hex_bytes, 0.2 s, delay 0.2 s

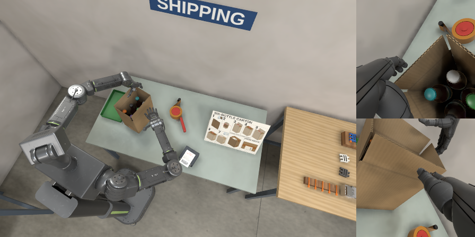R -175 1323 569, -2 100 5, -33 -6 94, 25, tips 46 87 63, 22 120 81, 4 129 86, -15 122 82, -34 103 72. L -309 1292 771, -22 93 -30, -55 -37 -75, 81, tips 13 31 89, 17 -110 90, 4 -110 91, -11 -111 87, -26 -106 69. Base. Camera 2370, 0 91 40, 100 0 0

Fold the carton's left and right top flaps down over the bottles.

800800800800800800B0D8008008008008008008008008008008008008008008008068A390D6E78047FE000800800800800800800800800800800800800800800800800800800
